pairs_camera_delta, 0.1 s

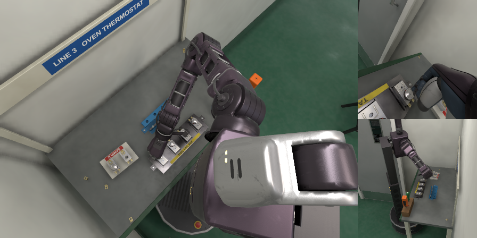R -79 150 928, -7 40 91, -46 80 -39, 0, tips 18 37 68, 15 40 105, 5 37 63, -8 34 56, -19 32 50. Base. Camera 1824, 6 -32 -95

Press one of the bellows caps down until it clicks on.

position x=-2 y=-1 z=+0 rotation rx=-8.3 ry=-3.5 rz=-4.7 thumb thumb_x=+0 thumb_y=+0 thumb_z=+0 index index_x=+0 index_y=+0 index_z=+0 middle middle_x=+0 middle_y=-1 middle_z=+0 ring ring_x=+0 ring_y=+0 ring_z=+0 little little_x=+0 little_y=+0 little_z=+0 | base forward=+0 left=+0 turn_left=+0.0
